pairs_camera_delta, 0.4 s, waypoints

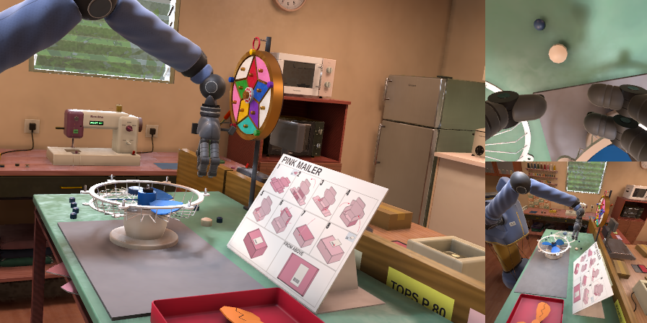R -117 40 1603, -11 98 15, 24 18 -95, 35, tips 0 -29 159, 15 29 160, -15 28 160. Base. Camera 1333, 10 -98 -16

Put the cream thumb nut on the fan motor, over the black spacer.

position x=+6 y=+120 z=+44 rotation rx=+1.5 ry=-6.7 rz=-1.9 grip=+1 thumb thumb_x=+0 thumb_y=+0 thumb_z=+0 index index_x=+0 index_y=+0 index_z=+0 middle middle_x=+0 middle_y=+1 middle_z=+0 | base forward=+0 left=+0 turn_left=+0.0
